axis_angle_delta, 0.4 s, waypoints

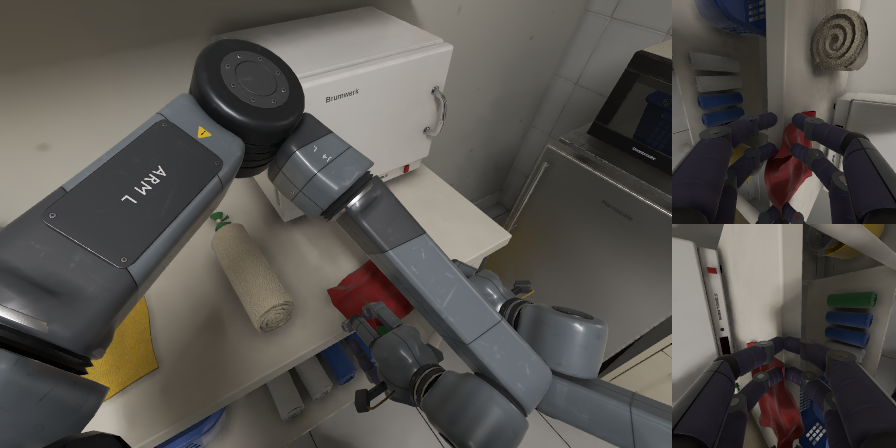R 553 -79 7, 57 58 -58, -41 -41 -81, 0, tips 22 -7 177, 22 8 176, -22 11 177, -22 -9 177. L 414 44 17, 58 58 -58, 41 41 81, 17, tips 22 19 176, 22 -18 176, -22 -19 176, -22 19 176. Head 14 47. Camera 127 19 605, 66 17 -73, 25 -97 0

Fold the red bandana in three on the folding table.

right position: 0.0 0.0 -0.1; rotation: -0.84 0.54 -0.08 0.1; thumb: 0.0 0.7 -0.4; index: 0.0 -0.9 -0.4; middle: 0.0 -1.1 -0.4; ring: 0.0 1.1 -0.5
left position: 0.0 0.1 -0.1; gripper: 0.4; thumb: 0.0 -0.8 0.0; index: 0.0 0.7 0.0; middle: 0.0 0.9 0.0; ring: 0.0 -0.7 0.0
